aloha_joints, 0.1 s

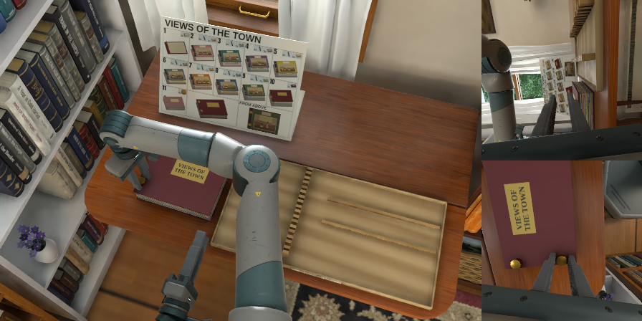R joints 86 24 -84 81 -94 93 -162, 694 -105 65, 0 0 -100, -62 79 0, 28. L joints 19 2 -74 123 -42 -57 -39, 462 -212 94, 80 -60 1, -3 -6 -100, 24. Torso joints 572. Base. Camera -27 -204 1305, 48 -12 -87, -32 -94 -4
[0.334, 0.036, -1.289, 2.146, -0.725, -0.999, -0.681, 0.19, 1.504, 0.419, -1.466, 1.410, -1.643, 1.621, -2.820, 0.22, 0.572, 0.000, 0.000, 0.000]

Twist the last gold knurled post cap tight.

[0.334, 0.036, -1.289, 2.146, -0.725, -0.998, -0.681, 0.19, 1.505, 0.416, -1.467, 1.405, -1.642, 1.622, -2.823, 0.00, 0.572, 0.000, 0.000, 0.000]
